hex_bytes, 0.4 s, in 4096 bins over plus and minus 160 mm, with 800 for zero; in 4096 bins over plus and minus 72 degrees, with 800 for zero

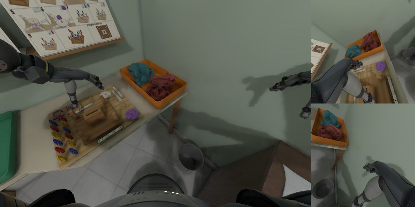R 439 251 234, 0 100 0, 0 0 100, 96, tips 15 -12 123, 21 106 124, 4 106 125, -13 107 122, -28 104 102. L -261 285 291, 0 100 0, -50 0 -87, 96, tips 15 12 123, 21 -106 124, 4 -106 125, -13 -107 122, -28 -104 102. Base. Head 0 49. Camera 569, 0 75 66, 100 0 0

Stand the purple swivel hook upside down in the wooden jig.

80880B7FA8008008000008008008008008008008008008008008008008008008007FC8078038008008000008008008008008008008008008008008008008008008009FB83E996800800
